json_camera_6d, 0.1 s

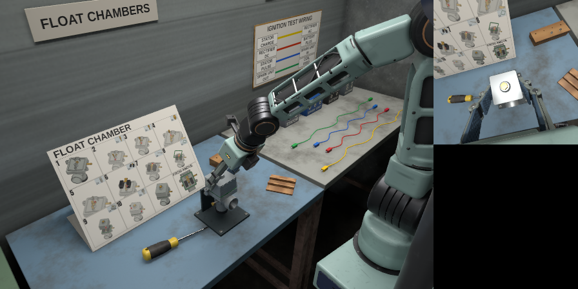R 14 95 942, -32 56 77, 74 -37 57, 65. Base. Camera 719, -3 -86 -52
{"arm": {"position": [0.014, 0.095, 0.942], "rotation": [-0.600, -0.743, 0.297, 0.735, -0.366, 0.571], "gripper": 0.065}, "base": [0.000, 0.000, 0.000]}

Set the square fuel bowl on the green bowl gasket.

{"arm": {"position": [0.014, 0.096, 0.943], "rotation": [-0.603, -0.742, 0.293, 0.735, -0.373, 0.567], "gripper": 0.076}, "base": [0.000, 0.000, 0.000]}
